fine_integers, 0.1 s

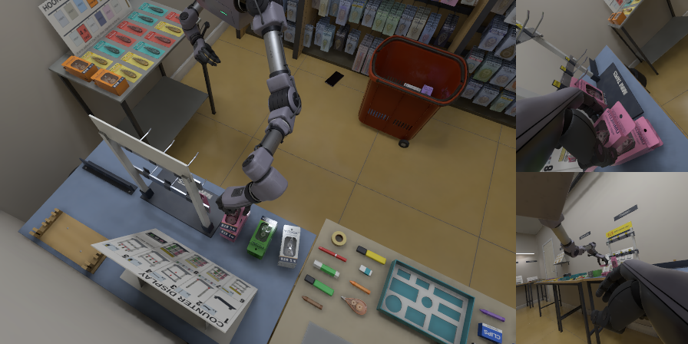R 79 -39 53, -16 87 -46, 76 41 50, 22, tips 15 28 124, 22 66 125, 5 65 126, -11 40 66, -27 37 59. L 553 573 116, 24 9 -97, -42 91 -2, 50, tips 15 -14 124, 23 -79 125, 5 -79 125, -12 -43 55, -28 -40 51. Base. Camera 774 895 1072, -34 -33 -88, -69 72 -1
7920,-3877,5263,-8778,-21151,-11633,2224,1480,2822,12420,2212,6559,12540,500,6532,12553,-1130,4005,6588,-2698,3732,5948,55292,57324,11621,-6315,28180,510,5049,1500,-1394,12432,2343,-7938,12529,500,-7947,12522,-1176,-4259,5524,-2778,-4036,5111,0,0,0

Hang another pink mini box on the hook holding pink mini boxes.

7931,-3866,5263,-8783,-21152,-11638,2220,1477,2835,12454,2255,6559,12540,500,6525,12554,-1136,4003,6597,-2714,3731,5927,54750,56538,13839,-8582,28044,439,3593,1611,-2880,12241,2251,-7136,12453,500,-7241,12396,-1154,-4178,5575,-2739,-3966,5072,6,-2,0
